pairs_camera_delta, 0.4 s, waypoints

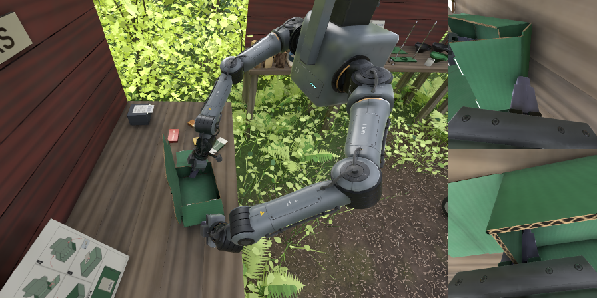R -150 118 1049, -36 72 60, 26 69 -67, 7. L -66 274 801, -39 13 91, 2 99 -13, 0. Base. Camera 855, 2 -70 -72

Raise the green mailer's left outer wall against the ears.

R: position x=+4 y=+6 z=+11 rotation rx=+0.0 ry=-0.1 rz=-0.3 grip=-7 | L: position x=-2 y=-4 z=+9 rotation rx=+1.0 ry=-0.6 rz=+1.0 grip=+59 | base forward=+0 left=+0 turn_left=+0.0
